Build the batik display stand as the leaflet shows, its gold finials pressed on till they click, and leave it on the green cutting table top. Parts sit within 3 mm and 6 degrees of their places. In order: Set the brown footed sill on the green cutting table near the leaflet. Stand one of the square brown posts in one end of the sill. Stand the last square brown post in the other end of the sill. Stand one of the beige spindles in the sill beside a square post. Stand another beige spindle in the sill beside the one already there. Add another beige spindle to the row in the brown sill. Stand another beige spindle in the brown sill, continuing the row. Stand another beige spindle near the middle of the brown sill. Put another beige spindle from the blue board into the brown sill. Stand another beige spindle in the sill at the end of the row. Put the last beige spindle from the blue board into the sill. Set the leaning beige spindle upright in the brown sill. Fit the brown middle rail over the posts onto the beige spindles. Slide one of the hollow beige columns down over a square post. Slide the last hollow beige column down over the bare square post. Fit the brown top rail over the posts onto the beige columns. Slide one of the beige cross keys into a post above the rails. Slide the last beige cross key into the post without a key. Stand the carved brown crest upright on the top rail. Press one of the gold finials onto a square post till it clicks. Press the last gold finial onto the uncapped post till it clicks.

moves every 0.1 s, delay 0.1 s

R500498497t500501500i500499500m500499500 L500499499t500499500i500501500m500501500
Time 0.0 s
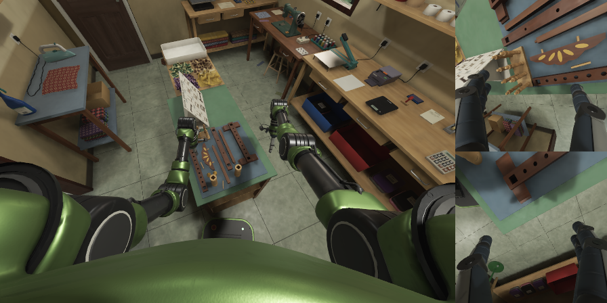C561 R563703379500600500504500600126t500425646i512574647m488574647e558617315 L448703375502588548497548412126t500575645i512426647m488426647e445649277 E503561

R501500499502504499500t500509500i500491500m500491500 L498496497501496499500t500491500i500509500m500509500
R503502502504511497500t500512500i500488500m500488500 L495490494504491497500t500488500i500512500m500512500
R506504506508521496500t500511499i500489499m500489499 L490482490507482494500t500489500i500511500m500511500
R508504509512529494500t500510499i500490499m500490499 L485474486510474491500t500489500i500511500m500511500
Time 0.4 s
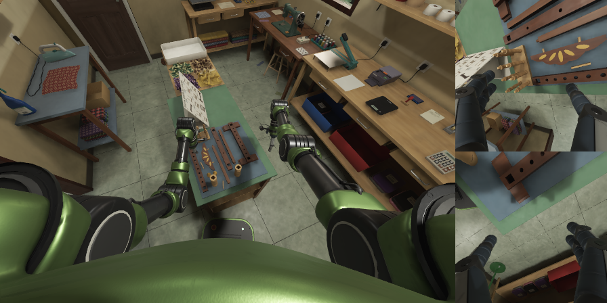C562 R563704380502600502510497599111t500435646i512563647m488563647e559618314 L447701374501587550502550413111t500565646i512436647m488436647e444649275 E503561

R510503507515534494500t500511500i500489500m500489500 L482468484512469488500t500489500i500511500m500511500
R510498503517535495500t500512500i500488500m500488500 L480465482513466486500t500489500i500511500m500511500
R510492496518534497500t500512500i500488500m500488500 L479463482513465485500t500489500i500511500m500511500
R511485489519531499500t500501500i500499500m500499500 L479463481512465484500t500490500i500510500m500510500
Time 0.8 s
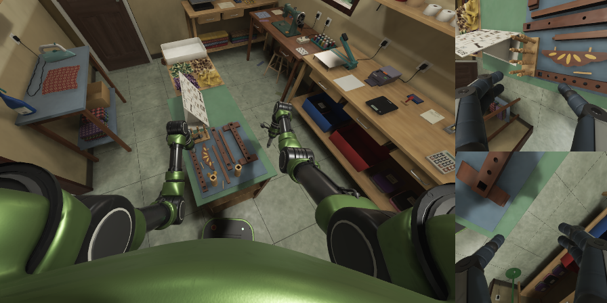C561 R567704383512598516545480587084t500449645i512550647m488550647e560627306 L442691370492580560537558427085t500552646i512449647m488449647e443652265 E503561

R511477482520529500500t500512500i500491500m500491500 L479463482512465484500t500491500
R512470476521528502500t500505500i500495500m500495500 L479463482512466483500t500498500i500502500m500502500
R513463469523528503500 L478463482512466482500t500492499i500507499m500507499
R513456463525529505500t500514498i500489499m500489499 L478462481512466481500t500480496i500517498m500517498
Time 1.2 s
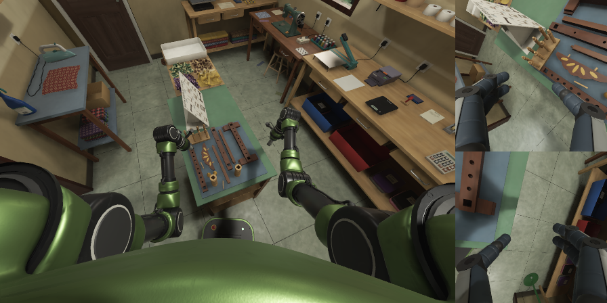C561 R571697378519593533570464561068t500457646i512542647m488542647e560641288 L434679364482574565571556457069t500543646i512457647m488457647e442654255 E503561

R514449457526530506500t500499500i500499500m500499500 L478463481512467480500t500493499i500506499m500506499
R515444453527531508500t500497500i500502500m500502500 L479463482512468480500t500507501i500495501m500495501
R516441450528531510500 L481467484511473482500
R517440449528530511500 L485474488509478485500
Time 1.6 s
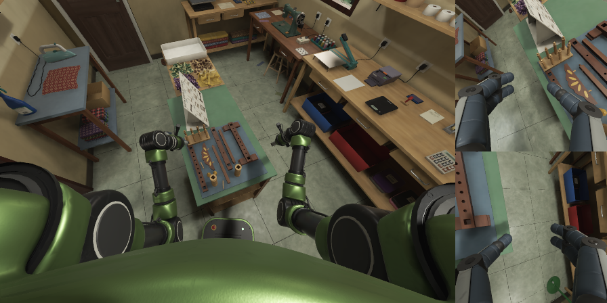C561 R576681366527582550588458522064t500459645i512540646m488540646e559652264 L427667359473570566591540494058t500538645i512462647m488462647e443655246 E503561

R515445455525526510500 L490483491506486490500i500497500m500497500
R512455463521521509500 L494491495504492495500
R508470476514514506500 L498496498
R505484487508508503500
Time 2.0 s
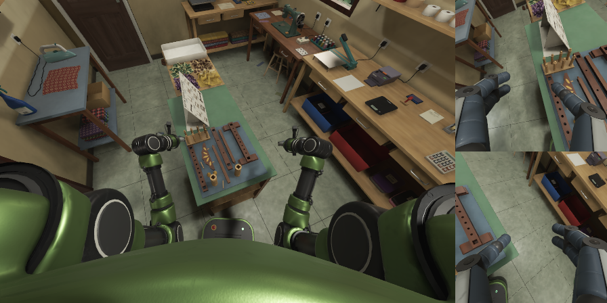C561 R581664352534571562594468486067t500457645i512541646m488541646e554655243 L424661357470569566595530512067t500542646i512458647m488458647e444655243 E503561

hold
hold
hold
hold
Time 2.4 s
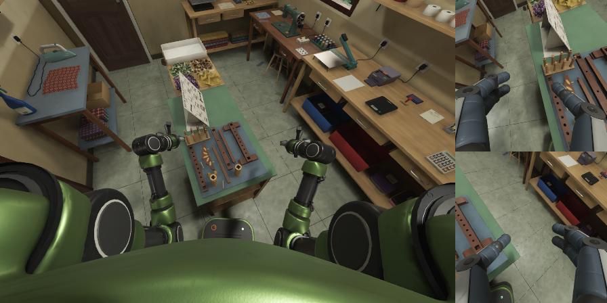C561 R582661350535568564593470480067t500457645i512542646m488542646e553655238 L424661357470568566595530513067t500542646i512458647m488458647e444655242 E503561

R500499498
hold
R500499498 L499499498
R500499498 L499499498
hold
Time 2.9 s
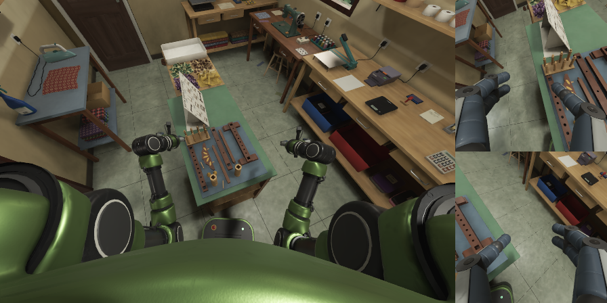C561 R582661350535568564593470480067t500457645i512542646m488542646e553655238 L424661357470568567595530512067t500542646i512458647m488458647e444655242 E503561

R500499498 L500499498
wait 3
E497500
E478500
E448500
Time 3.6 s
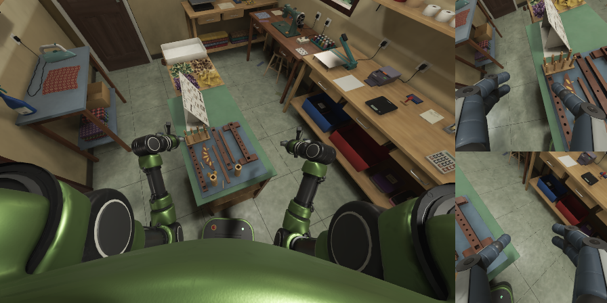C561 R581661350535568564593470480067t500457645i512542646m488542646e553655238 L424661356470568566595530513067t500542646i512458647m488458647e444655242 E503561

E418500
E401500
E407500
E434500
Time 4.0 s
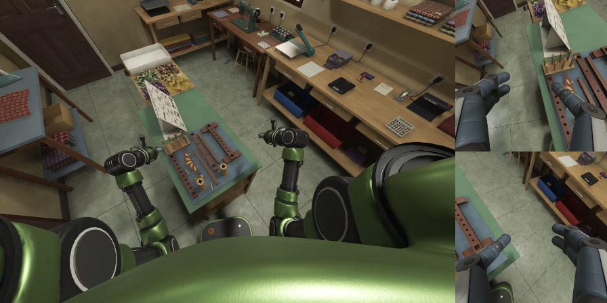C561 R547661368517568571595470506067t500457645i512542646m488542646e549655252 L393661332453568556588530537067t500542646i512458647m488458647e443655227 E487561

hold
hold
hold
hold
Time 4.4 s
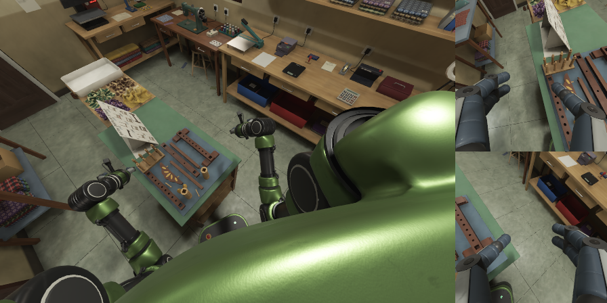C561 R515661375501568573592470527067t500457645i512542646m488542646e543655262 L373661306442568544577530556067t500542646i512458647m488458647e445655215 E475561

hold
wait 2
B500498502
B500493505
B501486509
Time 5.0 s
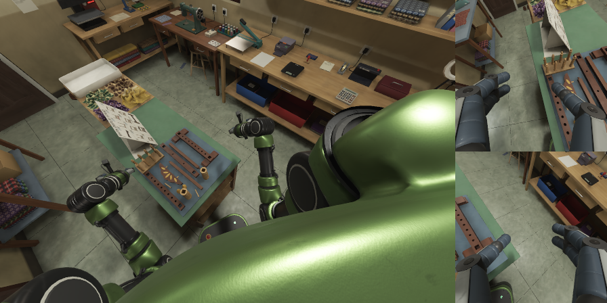C561 R515661375501568573591470527067t500457645i512542646m488542646e543655263 L373661305442568544577530556067t500542646i512458647m488458647e445655215 E474561

B501479513
B501473518
B501467522
B502462526
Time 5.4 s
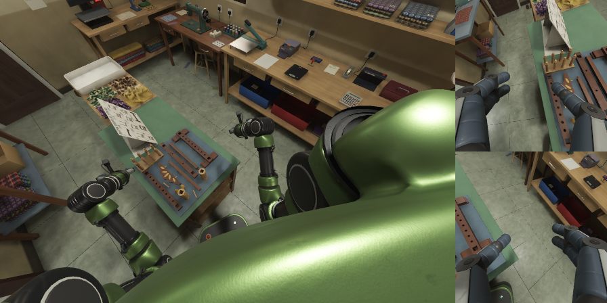C561 R515661375501568573591470527067t500457645i512542646m488542646e542655262 L373661306442568544577530556067t500542646i512458647m488458647e445655215 E474561

B503457530
B503452533
B503447536
B503442539
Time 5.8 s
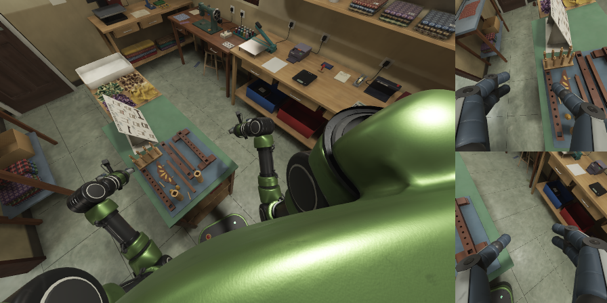C561 R515661376501568573591470527067t500457645i512542646m488542646e541655262 L373661306442568544577530556067t500542646i512458647m488458647e443655215 E474561

B504438542
B505435544
B505433546
B505431547
